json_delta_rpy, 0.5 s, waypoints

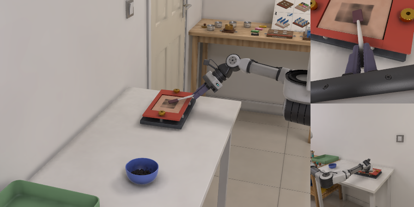R 686 -388 73, 67 35 -65, 47 -88 1, 8. Base. Camera 276 1358 825, 30 -86 -41, -95 -33 0

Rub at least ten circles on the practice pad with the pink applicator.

{"arm": {"position": {"x": -0.9, "y": 22.3, "z": -0.5}, "rotation": {"roll": -1.3, "pitch": 1.6, "yaw": -0.4}, "grip": 0.00}, "base": {"forward": -0.1, "left": 0.0, "turn_left": 0.0}}
